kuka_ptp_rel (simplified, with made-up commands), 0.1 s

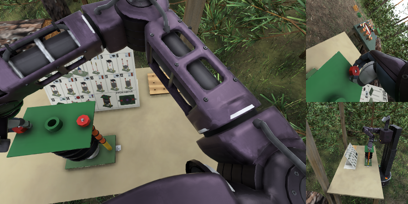R joints 103 -5 -94 103 68 -58 38, 377 236 296, 23 -5 -97, 26 97 1, 22, tips 13 21 104, 20 56 105, 4 54 105, -8 36 47, -18 35 42. Torso joints 662. Base. Camera 116 -27 630, 51 -20 -84, -37 -93 0

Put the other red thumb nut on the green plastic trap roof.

GRIP(23.7)
SET_thumb({thumb_x 0.1, thumb_y -2.2, thumb_z 0.0})
SET_index({index_x 0.1, index_y 2.2, index_z 0.1})
SET_middle({middle_x -1.0, middle_y 2.1, middle_z 0.1})
